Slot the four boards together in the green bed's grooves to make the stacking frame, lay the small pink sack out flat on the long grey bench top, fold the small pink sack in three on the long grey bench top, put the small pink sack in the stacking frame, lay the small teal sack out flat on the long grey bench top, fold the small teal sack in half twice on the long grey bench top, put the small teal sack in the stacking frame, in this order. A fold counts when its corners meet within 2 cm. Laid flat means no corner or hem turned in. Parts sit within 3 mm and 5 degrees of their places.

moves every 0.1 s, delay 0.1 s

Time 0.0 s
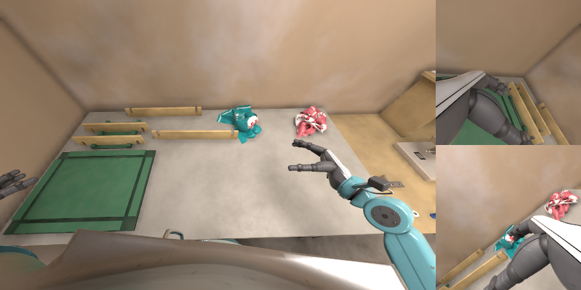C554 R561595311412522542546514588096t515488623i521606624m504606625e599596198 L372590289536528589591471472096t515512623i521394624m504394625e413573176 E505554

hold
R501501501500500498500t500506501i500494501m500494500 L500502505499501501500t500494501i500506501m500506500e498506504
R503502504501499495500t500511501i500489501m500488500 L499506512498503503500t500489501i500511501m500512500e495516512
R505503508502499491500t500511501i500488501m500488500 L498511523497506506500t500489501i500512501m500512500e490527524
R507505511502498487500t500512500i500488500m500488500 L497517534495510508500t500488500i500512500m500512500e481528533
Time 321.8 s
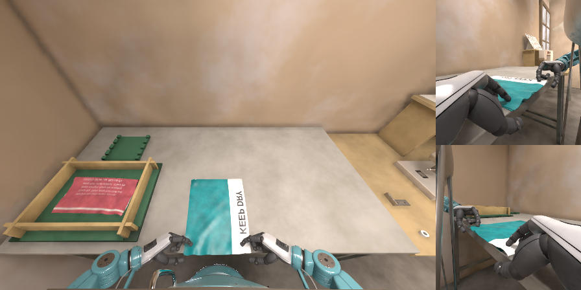C546 R527657270424564486452460578020t516526624i515578625m507544573e595602202 L472658270575564487453540421021t516475624i515422626m507457574e400599205 E500546

R500502497503500502500t500504499i500495499m499500500 L501501498503500498500t500498499i500507499m500500499
R500501497503499502500t500501500i500498500m499500500 L501501497503500497500t499500500i500503500m499500500
R499501498504499503500t500504500i500495500 L501501498504500497500t500497501i500505500
R499501498506500503500 L500501498506501497500t500498501i500505500m500500501
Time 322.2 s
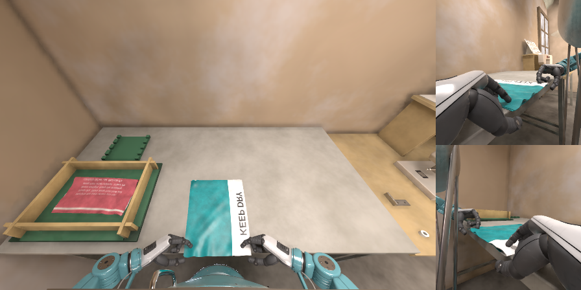C546 R527658270422562489453455576017t516528624i516577625m506544574e593602201 L472658270578562490454545424018t515474624i515424625m506457574e403600204 E500546

R499501498507500504500i500495500 L501501497507501496500t500497500
R499501497508500505500t499503500m501500500 L501501497508500495500t500495500i500506500
R499501498508500505500t499503500i499495500 L501501498509500494500i500506500
R500501498509500505500i499495500 L500501498509500494500i500506500
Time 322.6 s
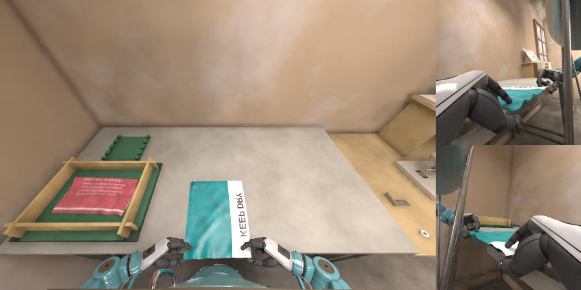C546 R527658269419558495456445571013t516531624i516573625m506544574e589604200 L472658269581558495456555428014t515471624i515428626m506457574e407602203 E500546

R500501498509500506500t500504500i500495500 L500501498509500495500t500496500i500507500
R499501498509500506500i500494500 L501501498509500495500t500496500i500507500
R499500498508500505500t500504500i500494500 L501500498508500495500t500495500i500507500
R499500498508500505500t500504500i500494500 L501500498508500495500t500495500i501508499
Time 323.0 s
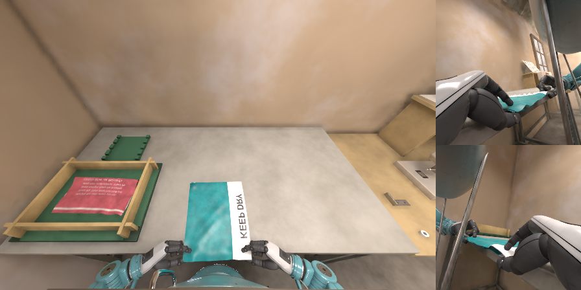C546 R526658268414551503462432562006t515535624i515568626m507544574e584606201 L473658268586551504462569438005t516466625i515434626m506457574e412605203 E500546

R499499498508500505500t500504500i500494500 L501499498508500495500t500495500i501509499
R499498498508500504500t500504500i501494500 L501498498507500495500t500495499i501508499
R500498498506500503500t500504500i501493500 L500498498506500496500t499495500i500507500
R500499499504499503500t500504500i501494500 L500499499504500498500t499495500i500506500
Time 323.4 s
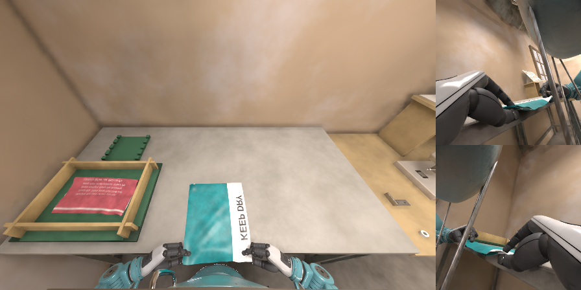C546 R526657268411544509467422554000t515540624i516561626m507544574e581608203 L473657268589544509468578446000t516461625i516442626m506457574e416607204 E500546

Rt500505500i501493500 L500500499502501499500t500495500i501507499
Rt500505500i501493500 Lt500493499i501509498
R499500500500500500500t500505500i501492499 Li501506498
Rt500506499i501492498 Lt501492497i502511497m500500499
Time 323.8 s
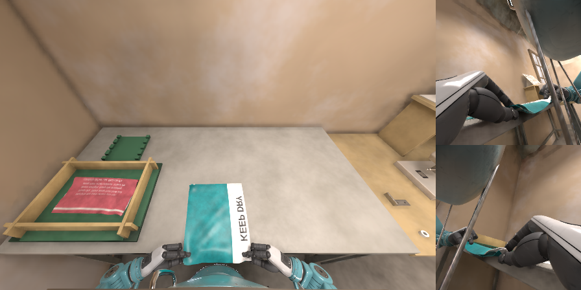C546 R526657267410542509468420552000t515542625i516558627m507544574e580609204 L473657267590542510468580448000t515460626i516443627m506457574e417607205 E500546

Rt501509497i502488496 Lt502486495i503516495m500500497
Rt501515495i502483494m500500497 Lt502483493i503520493
Rt501519493i503479492 Lt502483494m500500497
Rm500500497 Lm500500497
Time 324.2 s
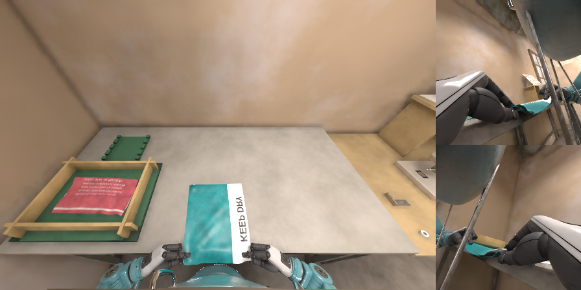C546 R526657267410542509468420552000t515542626i516556627m507544573e580609204 L473657267590542510468580448000t514460625i516445627m506457572e417607205 E500546

Rm500500497 Lm500500497
Rt501518494m500500497 Lm500500497
Ri497483493m500500497 Lm500500497
Rm500500497 Lm500500497
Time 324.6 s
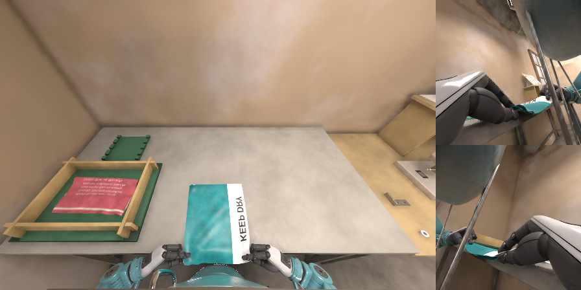C546 R526657267410542509468420552000t512544625i523552626m507544569e580609204 L473657267590542510468580448000t514460625i516445627m506457569e417607205 E500546

Rm500500497 Lm500500497
Rm500500497 Lm500500497
Rt505511497i495489496m500500497 L500500501
R500497501498500498500t505507498i494492497m500500497 L501497502498500502500m500499498
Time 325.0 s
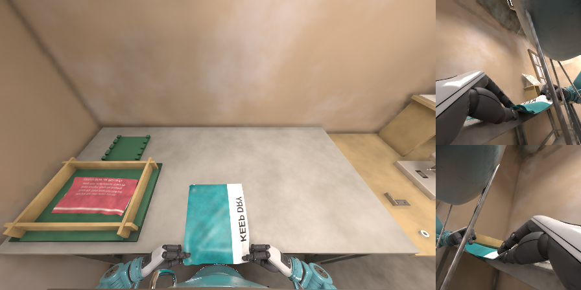C546 R526657267410542509468420552000t511545625i524551626m507544566e580609204 L473657267590542510468580448000t514460625i516445627m507457565e417607205 E500546

R500493504494500496500 L501493504495500504500
R499487508490500494500t508509498i499490497m500500499 L502487507490500506500e483490492
R498481512487500492500t508513497i501489496m500500499 L502482511486500507500m500499499
R498478516486501491500t507516496i501489496e526488496 L502480514485499509500
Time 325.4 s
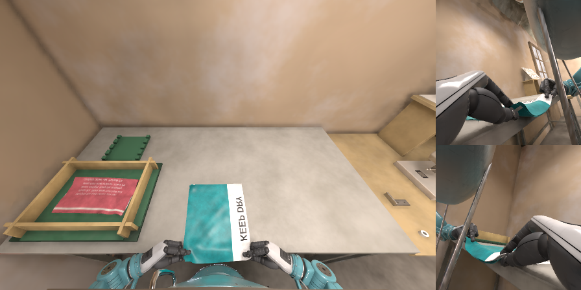C546 R525654269412547505464427558000t508540625i517551625m507544564e583607201 L474654269588548506464574443000t514460625i516445626m507456563e413605203 E500546

R498478519486501491500t507518495i502488496 L502479517485499509500
R499479521485500491500t507519494i502486494m500500499 L501478521485500509500
R499478526485501491500t507518495i502488495 L501478525485499509500
R498477530485502491500t507519494i501486494 L500477530485498509500
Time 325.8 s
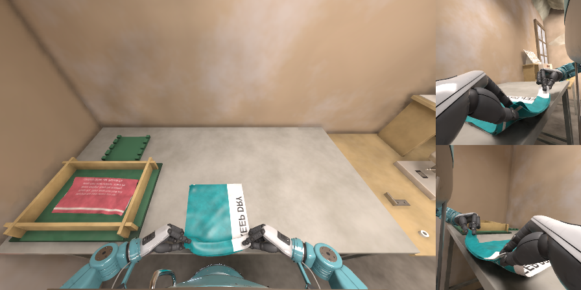C546 R525646276419559494455446572000t509540626i518550625m507545564e595602203 L474646276581559494456553428000t514460625i516445626m506455563e401599205 E500546

R498475534486503491500t508520494i503485494 L500476534486497509500
R498473539488504492500 L499474539488496508500
R498473542491506493500 L499474542491494507500
R498480542491508493500e503501537 L499480543491491507500
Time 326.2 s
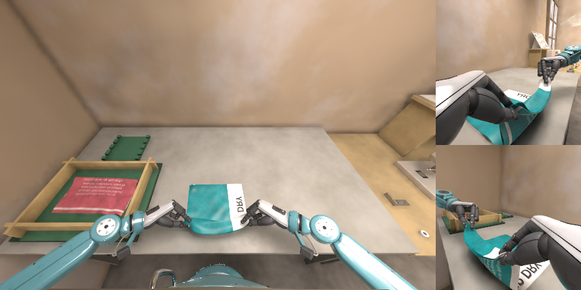C546 R524635292428568484453470583000t510542625i521550626m507545563e608598219 L474635292572568484453530417000t514460625i516446626m506455562e386592224 E500546

R498489541491510492500 L499488541491490508500
R498499537489511492500t506517495i498487495 L499499536489490508500
R498507531488510492500t506518494i498485494 L499508531487490508500
R499513526487509492500 L499514526487490509500
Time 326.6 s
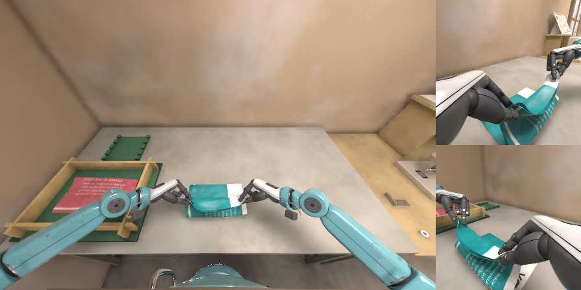C546 R524631306433573483461485591000t510543625i521550626m507545563e607600234 L474631306567573483460516410000t514460625i516446626m506455562e384589240 E500546

R499516523487509491500 L499516524487491509500
R498518521486508491500t507520494i500484493 L500517522486491508500
R498518521487508492500 L500518521487492508500
R499518519490508493500 L500518519490492507500
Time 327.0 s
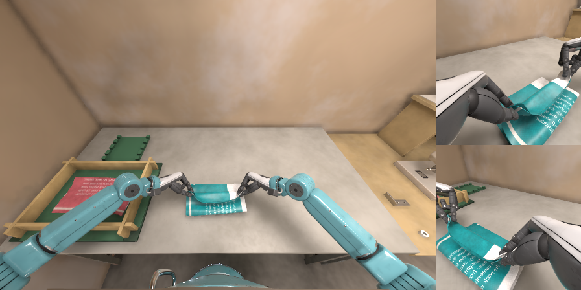C546 R523639318441577475473510596000t508541625i518550625m506545563e599604244 L473639318560577475474490404000t513460625i516446626m506455562e392595248 E500546

R499517517494507495500 L500517517493493505500
R499516513497506496500t509519495i502486495m500500499 L500515513497494504500
R500514511499505497500t509517495i502488495 L500514511500495503500
R501510507t509513497i502492497 L500510508
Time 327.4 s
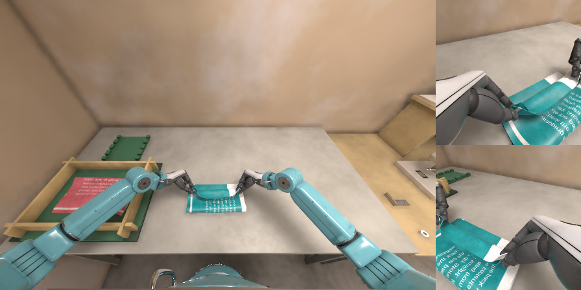C546 R523646324444578474484520597000t507541625i517550625m506545563e593605250 L473646324556578474484480403000t513460625i516446626m506455562e398598254 E500546

R500506505501502499500m500499501 L500506505500498501500
hold
Rm500499502
Ri500491497 L500500500501500500500
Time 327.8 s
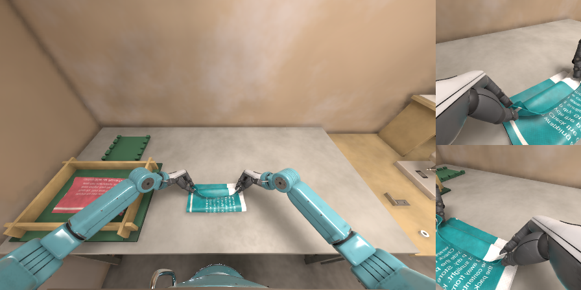C546 R523648326444579476486520597000t508542625i518551625m506545564e591606251 L473648326556579476487480403000t513460625i516446626m506455562e400599255 E500546

hold
hold
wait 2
R500496497500499501500 L499496498500501499500
R500491494501498501500 L499491495501503499500
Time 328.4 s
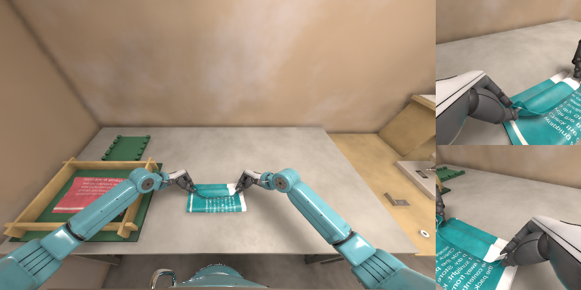C546 R523648326444579476487520597000t507541625i517550625m506544564e591606251 L473648326556579476487480403000t513460625i516446626m506455562e400599255 E500546

R501484489502496502500 L500483490502506498500
R500478485502494503500 L500478487502508497500
R500476482503493504500 L500476484502509496500
R500477480503493505500 L500477481503509495500
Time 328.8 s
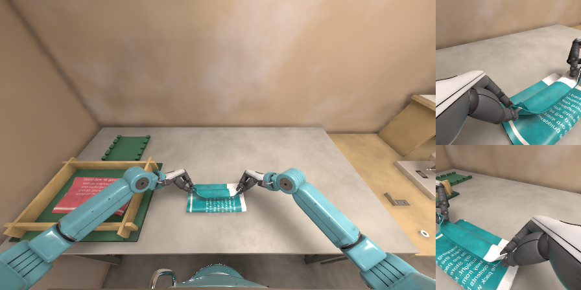C546 R523642322443578475481517597000t507541625i517550625m506544564e594605249 L473642322556578474479483404000t513460625i516446626m506455562e396597254 E500546

R501479477504492505500t509514496i502490496 L500480478504509495500
R500483476504492505500t509516496i502488496m500500499 L500484476503509495500
R500493481500494503500t509517496i502487495m500501499 L500493481500506497500
R500504488495497500500t509518495i502486494 L500503489496503500500
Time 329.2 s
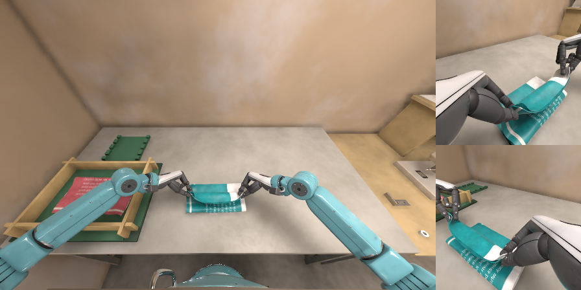C546 R523633312441576473469510595000t507541625i518550625m506544564e601602243 L473633313558576470466490407000t513460625i516446626m506455562e390593249 E500546

R499515501491501497500t509517496i502487495 L501515501491499503500
R499523511489505495500t508512497i501491497 L501523511489495506500
R499524514490506494500t507512497m500499500 L500524514490493507500
R500520513492506495500t507513497 L500520513493494506500
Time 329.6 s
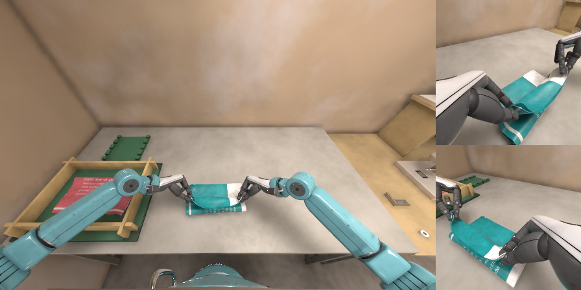C546 R523636311442575466469518593000t509542625i519550625m506546564e599603246 L473636312556574464466482408000t513460625i516446626m506455562e392594252 E500546

R500517512495505496500t508513497 L500517512495495504500
R500515512497505496500m500500501 L500515512497495503500
R500511509499504498500 L500511509498496502500
R500507505499503499500 L500507506
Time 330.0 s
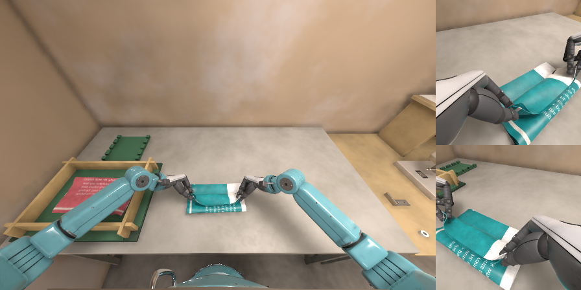C546 R523646316445575463479531593000t508541625i518550625m506545564e594605250 L473646317554575461476469408000t513460625i516446626m506455562e397596256 E500546

R500503502 L500503502500499501500
R500501501500500499500 L500501501
L500500500
hold
